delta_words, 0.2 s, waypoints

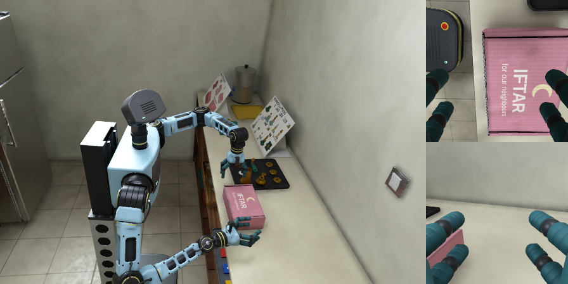R 247 948 845, 90 0 44, 44 1 -90, 60, tips 18 -38 131, 19 38 131, -19 38 131, -19 -38 131. L 177 896 1142, 0 100 0, 99 0 13, 90, tips 19 53 131, 19 -53 131, -19 -53 131, -19 53 131. Base. Camera 1093, 5 53 84, 100 -9 0

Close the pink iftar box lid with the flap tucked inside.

R right 0 open 1t500500500i500500500m500500500r500500500 L up 1 away 2 tipaway 0 open 1t500501500i500500500m500500500r500500500 B500500500
